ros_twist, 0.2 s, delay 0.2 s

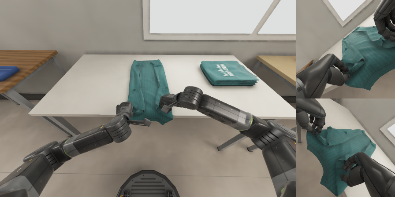R 472 -97 826, 0 1 -100, 87 49 0, 13, tips 15 33 124, 21 62 125, 4 61 125, -13 56 122, -28 58 109. L 454 99 821, 34 2 -94, -94 -8 -34, 0, tips 15 -37 125, 21 -52 126, 5 -53 126, -12 -47 122, -28 -49 109. Base. Head 0 42. Camera 129 -1 1309, 67 0 -75, 0 -100 0

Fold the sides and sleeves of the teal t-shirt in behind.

right_twist: {linear: {x: 0.070, y: 0.050, z: 0.075}, angular: {x: -0.01, y: 0.00, z: 0.49}}
right_gripper: {position: 0.021}
right_thumb: {thumb_x: 0.000, thumb_y: -0.009, thumb_z: 0.000}
right_index: {index_x: 0.000, index_y: 0.008, index_z: 0.000}
right_middle: {middle_x: 0.000, middle_y: 0.010, middle_z: 0.000}
right_ring: {ring_x: 0.000, ring_y: 0.023, ring_z: 0.000}
right_little: {little_x: 0.002, little_y: 0.020, little_z: 0.000}
left_twist: {linear: {x: 0.000, y: 0.000, z: 0.000}, angular: {x: 0.00, y: 0.00, z: 0.00}}
left_gripper: {position: 0.000}
left_thumb: {thumb_x: 0.000, thumb_y: 0.000, thumb_z: 0.000}
left_index: {index_x: 0.000, index_y: 0.000, index_z: 0.000}
left_middle: {middle_x: 0.000, middle_y: 0.000, middle_z: 0.000}
left_ring: {ring_x: 0.000, ring_y: 0.000, ring_z: 0.000}
left_little: {little_x: 0.000, little_y: 0.000, little_z: 0.000}
cmd_vel: {linear: {x: 0.000, y: 0.000}, angular: {z: 0.00}}
head: {pan: 0.00, tilt: 0.00}
